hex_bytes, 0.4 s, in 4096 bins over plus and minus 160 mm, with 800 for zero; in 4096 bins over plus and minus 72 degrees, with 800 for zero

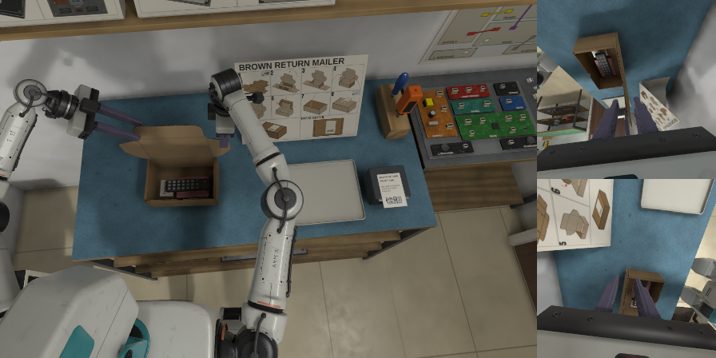R -127 937 488, -13 99 -2, 5 -1 -100, 35. L -370 877 479, 71 71 1, -3 1 100, 35. Base. Camera 1141, 1 94 35, 100 -1 0

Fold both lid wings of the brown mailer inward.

80B7FA8E17FB8017FCFF77FE7F78FE7FE8017F8FF3800800800
